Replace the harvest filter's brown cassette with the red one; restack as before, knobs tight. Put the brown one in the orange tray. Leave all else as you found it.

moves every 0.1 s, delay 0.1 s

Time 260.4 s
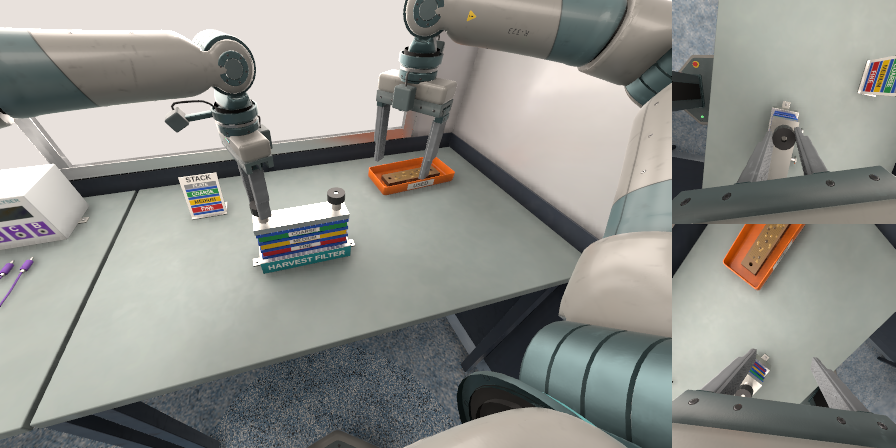C544 R535576379500600499575500434100e612519344 L461590359499600501452499588038e399519299 E474543

L499500498500576500500e497516504
L499500498500575500500
L499500498500575500500
L499500498500575500500e499517505
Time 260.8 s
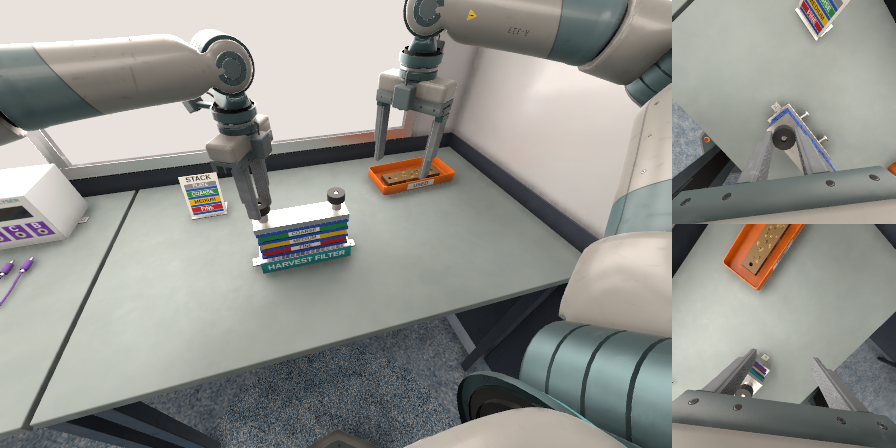C544 R535576379500600500575500434100e612519344 L461590359500600501545500589038e397525301 E474543

L499500498500575500500
L499500498500575500500e501512504
L499500498500576500500
L499500498500576500500
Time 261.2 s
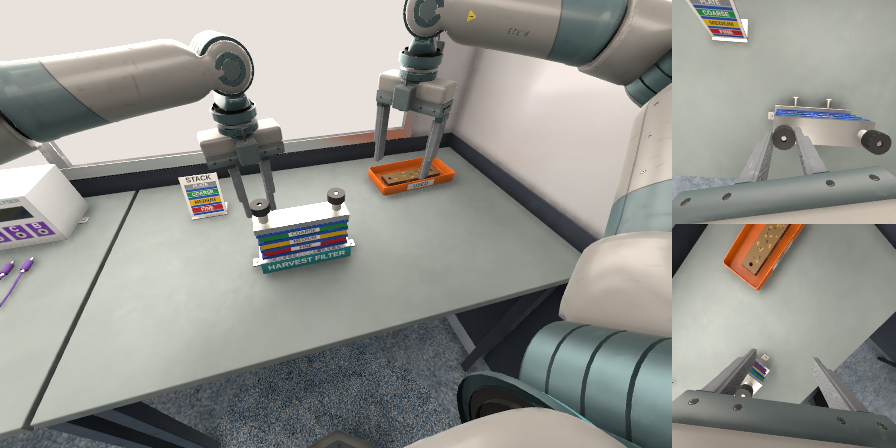C544 R535576379500600500575500434100e612519344 L461590358500600500593500536038e397529302 E474543

L499500498500564500500e501511503
L499500498500543500500
L499500498500510500514
L499500498500474500500
